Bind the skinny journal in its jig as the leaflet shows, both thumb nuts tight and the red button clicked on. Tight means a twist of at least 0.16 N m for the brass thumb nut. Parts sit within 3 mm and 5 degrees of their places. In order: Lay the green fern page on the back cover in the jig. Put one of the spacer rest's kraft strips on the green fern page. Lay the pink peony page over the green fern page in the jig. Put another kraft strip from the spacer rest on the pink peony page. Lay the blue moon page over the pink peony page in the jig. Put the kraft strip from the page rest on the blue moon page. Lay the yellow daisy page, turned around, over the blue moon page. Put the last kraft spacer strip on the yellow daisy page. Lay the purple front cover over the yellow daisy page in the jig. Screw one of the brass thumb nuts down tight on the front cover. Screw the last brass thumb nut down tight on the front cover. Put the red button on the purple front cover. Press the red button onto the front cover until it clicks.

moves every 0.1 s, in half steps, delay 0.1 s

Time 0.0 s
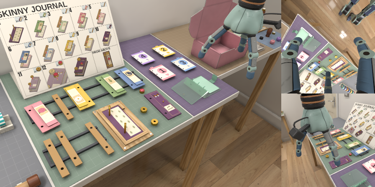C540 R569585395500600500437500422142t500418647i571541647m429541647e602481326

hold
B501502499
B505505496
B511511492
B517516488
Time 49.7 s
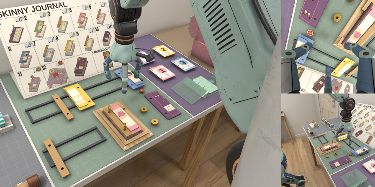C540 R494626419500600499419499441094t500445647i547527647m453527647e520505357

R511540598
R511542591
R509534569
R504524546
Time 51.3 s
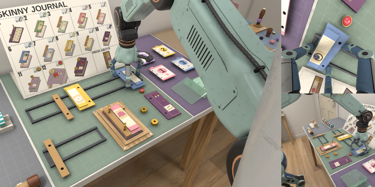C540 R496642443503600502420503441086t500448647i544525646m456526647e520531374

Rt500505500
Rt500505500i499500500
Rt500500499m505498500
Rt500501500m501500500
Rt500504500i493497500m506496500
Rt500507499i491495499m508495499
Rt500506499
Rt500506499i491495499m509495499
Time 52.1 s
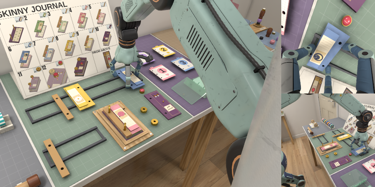C540 R496642443502600502420503441080t500454646i543525646m458525646e520531374

Ri492495500
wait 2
R500498500
R500492500501500498500
R500482500
R500470496
R498454478m504495499
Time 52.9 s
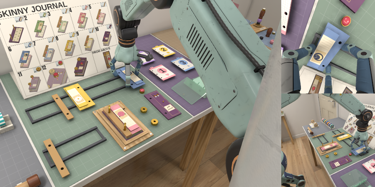C540 R496641443503600502420504441076t500454646i540524646m461524646e520530373

R497442457
R497444432i497495500m501495500
R495456415497500501500
R493476402i496496499m504496499
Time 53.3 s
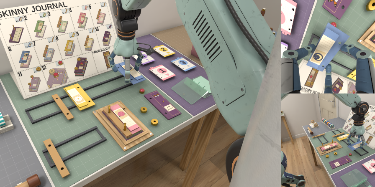C540 R495630434503600503420504441075t500454646i538524647m462523646e520517366

R493492398497500501500
R494500396
R493502398496500503500
R493502398
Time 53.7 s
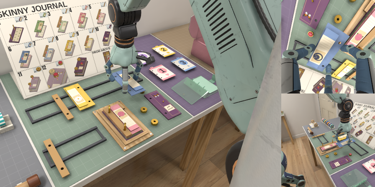C540 R494627412502600502419503441074t500453646i538523646m463523646e520503355

R494502405
R493504414499498502500
R495508426
R497508443497500501500
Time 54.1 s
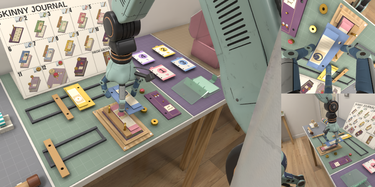C540 R493627391501600501420502440074t500453646i537523646m463523646e520495345

R498506458
R499504477
hold
hold
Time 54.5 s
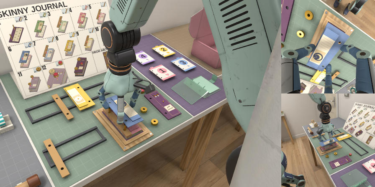C540 R492629382500600501420501440074t500453646i537523646m463523646e519493342

hold
hold
R498500499499500497500
R498500499500500496500
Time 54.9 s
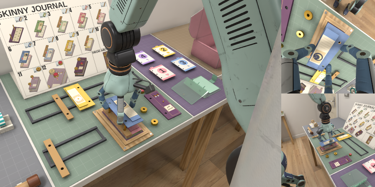C540 R492629382501600500420501440074t500453646i537523646m463523646e519493342

R497500501503500495500
R498500499502500497500
R498502499500500496500
R500504500
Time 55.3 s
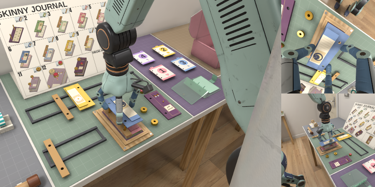C540 R492629382504600501420504440074t500453646i537523646m463523646e518494341

R499508502
R500510500
R500510500
R500510500
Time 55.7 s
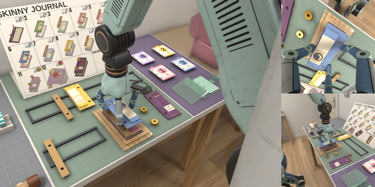C540 R492630382505600501420505440074t500453646i537523646m463523646e517495342

R500510500
hold
hold
hold
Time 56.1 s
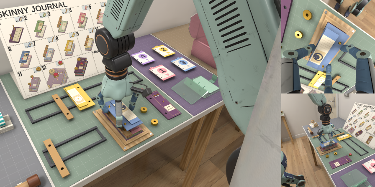C540 R492632382505600501420505440074t500453646i537523646m463523646e516496343

R500502500
R499506502m502496500
R501514503
R502520501
R501522498
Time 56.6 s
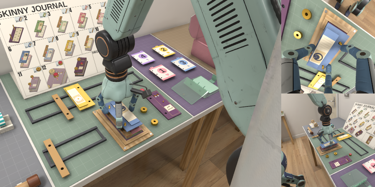C540 R492634382505600501420505440074t500453646i537523646m462523646e516497344

R500518500t500505500i498497500m503497500
R500512500t500502500i499499500m501499500
R500504500t500499500i501501501m499501501
Rt500497499i503502500m497502500
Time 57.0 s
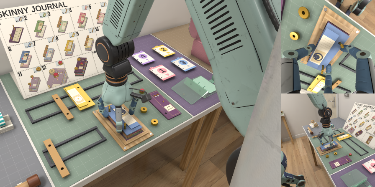C540 R492637382505600501420505440075t500453647i537524646m462524646e514499346

Rt500495500i505502500m495502500
Rt500494500i507502500m493503500
Rt500497500m495501500
hold
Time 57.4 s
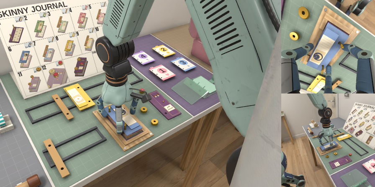C540 R492637382505600501420505440086t500447646i543526647m457526647e514499346

Rt500501500i501500500
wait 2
R500480500
R497460501t500506500i495497500m505497500
R489440503t500512495i490494495m510494495
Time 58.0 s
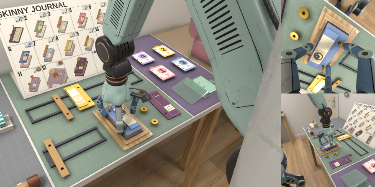C540 R492636382505600501420505440088t500448646i545526647m455526646e515498345

R475430509t500512494i490494494m510494494
R445452520t500511492i490494491m511493490
R419484530499500502500t500514490i489493490m511493490
R407502535498500503500t500513493i496497499m504497499
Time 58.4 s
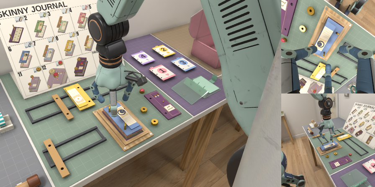C540 R486623384505600501420505440062t500461641i534520641m467520640e517493340

R407506535t500513496i484490495m516491495
R408512533500500504500t500496502i498499497m502499497
R409522532t500499499i501500495m499501496
R412534531500502504500t500493498i503502497m497502498
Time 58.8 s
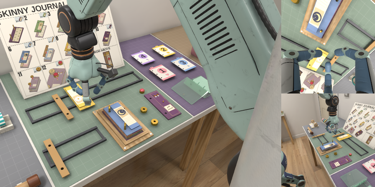C540 R465625391503600500420503440033t500475635i521512635m479512634e507502345

R416544531t500500497i501501499
R424550529i498499499m502499499
R433550525501500503500t500510496i485491491m515491491
R449540517t500502500i499500500m500500501
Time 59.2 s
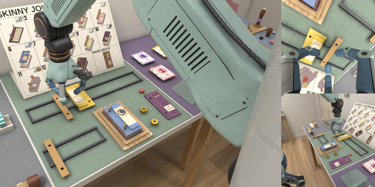C540 R447633398502600499419501441042t500470633i525514632m476514632e496518351

R468526512501500503500i502501502m497501502
R484512507
R495504502i504502502m496502501
hold
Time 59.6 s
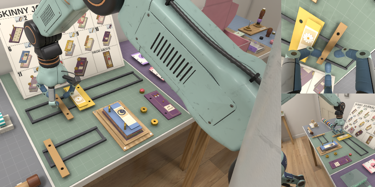C540 R439640401501600499419500441037t500472632i522513632m477513633e492527353

hold
R500512500
R500522500501500503500
R500524500
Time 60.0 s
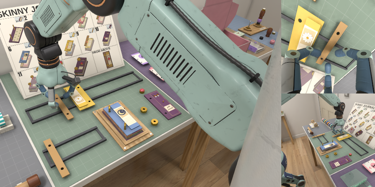C540 R439641401500600500419500441040t500472633i524514633m476514632e491527353

R500516500
R500510500
hold
hold
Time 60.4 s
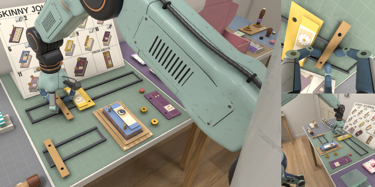C540 R439644401499600500419500441040t500472633i524514633m476514632e491529354

Rt500507500i495497500m505497500
Rt500502500i499499500m501500500
Rt500504499i496498498m504498498
Rt500503498i495498497m504498497
Rm504498498
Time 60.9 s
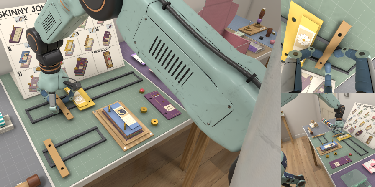C540 R439645401499600500419500441034t500476632i521512632m478512632e491529354

Ri497498499
Rm502499500
Rt500502500i499499500m502499500
Ri498499500
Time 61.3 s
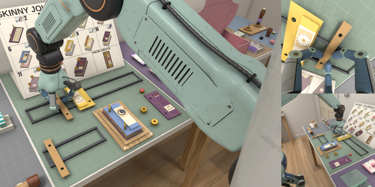C540 R439644401499600500419500441026t500478631i517511630m482511630e491529354

Ri498498500m502498500
Rt500503500
Ri498498499
Ri498497499m502497499
R500500500t500503499
R500492500
R501482498
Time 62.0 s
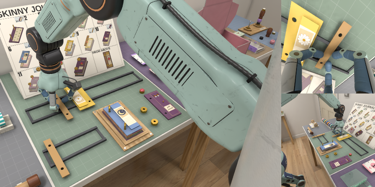C540 R439644401499600500419500441024t500479632i516510631m483510631e491529354

R509462496
R523442492
R550434484
R574440475
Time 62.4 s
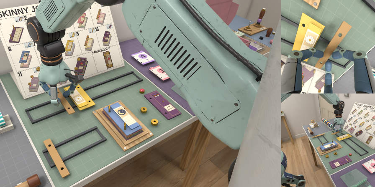C540 R443635399499600500419499441024t500479632i516510631m484510631e494522352

R592464467
R601486463499498497500
R606498463
R603502464
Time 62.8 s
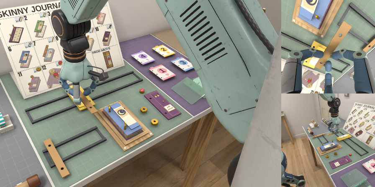C540 R463628392499600501420500440024t500479632i516510631m484510631e505506347

R595506466
R584508469498500499500
R564508476
R546506482
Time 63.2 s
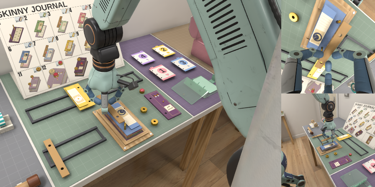C540 R483629385499600500420499440024t500479632i516510631m484510631e514497344

R525504491
hold
hold
hold
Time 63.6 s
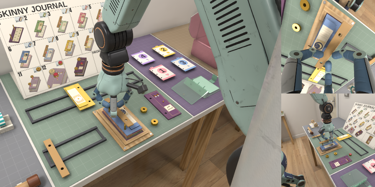C540 R487630383500600500420500440024t500479632i516510631m484510631e517495343

R498504499
R497510498
R497514498
R498514499
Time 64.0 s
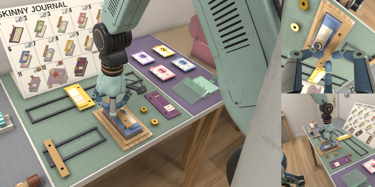C540 R487631383500600500420500440024t500479632i516510631m484510631e516496344

R500512500
R500510500
R500506500
hold
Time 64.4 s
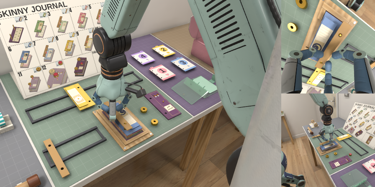C540 R487634383500600500420500440024t500479632i516510631m484510631e515498345

hold
R500510500
R500518500
R500520500
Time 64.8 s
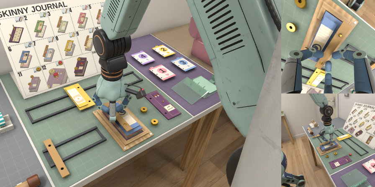C540 R487635383500600500420500440024t500479632i516510631m484510631e514498346

R500516500i499498499m501498499
R500510500t500500499i502500500m499500500
Rt500495500i507503501m493503501
Rt500491500i511505501m490505501
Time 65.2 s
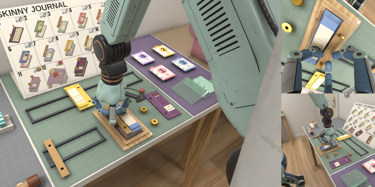C540 R487638383500600500420500440024t500478632i516510631m483510631e513500347

Rm491505501
Rt500494501i506503501
Rt500496501
hold
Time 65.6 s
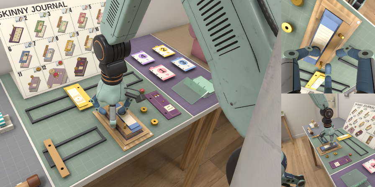C540 R487638383500600500420500440044t500470632i526515632m474515632e513500347

R500500500
Rt500499500
hold
R500498500t500497503i505503505m495503505
R500480500t500496505
R499458502500502500500i505503506m495503506
R494436506500516500500t500488510i513508510m487507510
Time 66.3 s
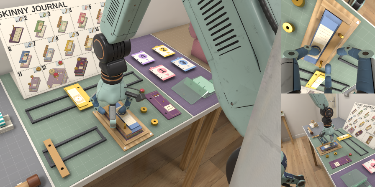C540 R487636383500600500420500440053t500466635i530517636m470517636e514499346

R489426512501538498500t500482509i516510509m484509509
R478452522500568500500t500484507
R467484534500594500500i507504502m493504502
R464502539500606500500
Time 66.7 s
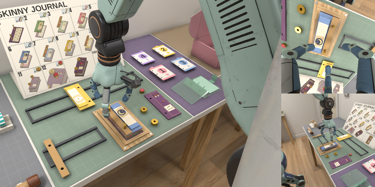C540 R484623386500600500406500466087t500449646i545526646m455526646e517494341

R464504539500608500500t500498500
R465502538500612500500
R464502535502610501500
R463504537502610501500
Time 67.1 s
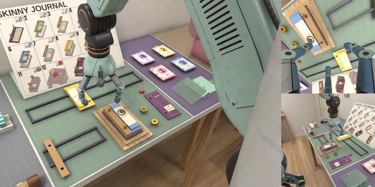C540 R476624394501600499410501544093t500446646i547527647m453527646e513499346

R465506538502608501500
R465512538502608501500
R464520535502608501500
R464528535502610501500
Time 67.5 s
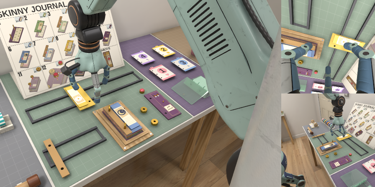C540 R468625402501600500472500596093t500445646i547527647m453527646e509506350

R466534536502610501500
R465536538502606501500
R467534534502598501500
R476526526502578501500
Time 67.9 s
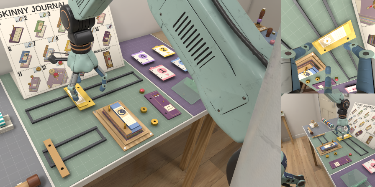C540 R461632410501600499550500587093t500445646i547527647m453527646e503517356

R484518516502552501500
R492508509502526501500
hold
hold
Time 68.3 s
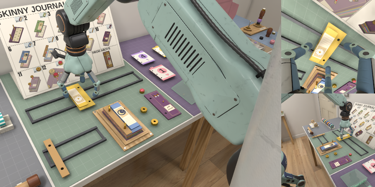C540 R457636414501600500581500559093t500445646i547527647m453527646e501523359

hold
R501518498501500503500
R502534497
R501534498
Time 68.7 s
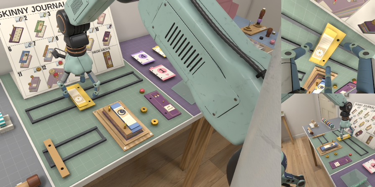C540 R457638414500600500581500558093t500445646i547527647m453527646e501524359

R498526499
R498514499
hold
hold
